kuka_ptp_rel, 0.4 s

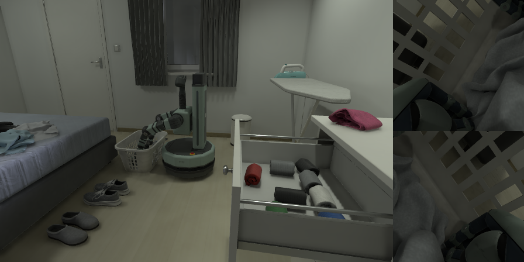R joints 79 -5 6 60 5 19 -4, 571 -125 17, 1 0 -100, 99 10 1, 0, tips 13 32 105, 19 42 105, 3 41 106, -10 38 102. L joints 74 -5 24 52 10 15 -25, 571 49 18, 0 -1 -100, -97 24 -1, 0, tips 12 -32 105, 17 -43 106, 3 -41 106, -11 -38 102. Torso joints 112. Base. Camera -468 1945 1066, 19 -93 -32, -98 -19 0

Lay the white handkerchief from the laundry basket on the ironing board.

R: PTP_REL {A1 5.27, A2 0.34, A3 0.74, A4 6.93, A5 0.66, A6 1.43, A7 0.85}
L: PTP_REL {A1 5.56, A2 1.28, A3 0.88, A4 8.30, A5 1.35, A6 2.63, A7 1.18}
